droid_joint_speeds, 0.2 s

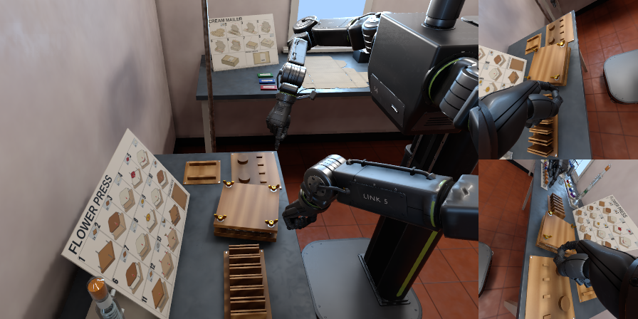R joints 65 64 -91 135 53 -53 25, 363 -135 157, -6 -8 -99, 59 80 -11, 0, tips 28 66 79, 25 92 102, 5 34 54, -8 31 49, -18 31 46. L joints 100 73 -124 126 79 -52 -3, 375 263 158, -19 29 -94, -51 79 34, 0, tips 28 -66 79, 24 -93 102, 4 -33 54, -8 -32 50, -18 -31 46. Torso joints 763. Base. Camera 564 719 736, -6 -79 -61, -100 7 0

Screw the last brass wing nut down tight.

done
